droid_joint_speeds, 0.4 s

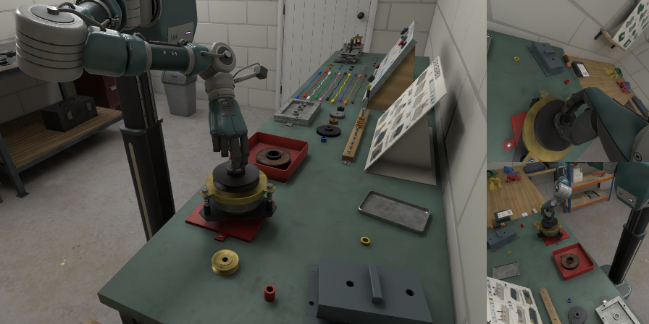R joints 81 68 -104 132 40 -94 119, 422 -272 161, -1 0 -100, 64 -77 -1, 25, tips 15 27 124, 24 67 125, 6 67 125, -10 41 63, -21 39 58. Torso joints 827. Base. Camera 713 -848 534, -37 78 -51, 91 42 -2

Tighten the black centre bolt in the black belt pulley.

[0.00, 0.66, -0.01, -0.06, 0.12, 1.63, -2.16, 0.74, 0.000, 0.000, 0.000, 0.000, 0.000, 0.000, 0.000, 0.000, 0.000, 0.000, -0.001, 0.003, -0.001, -0.001, 0.003, 0.000, 0.000, 0.000, 0.000]
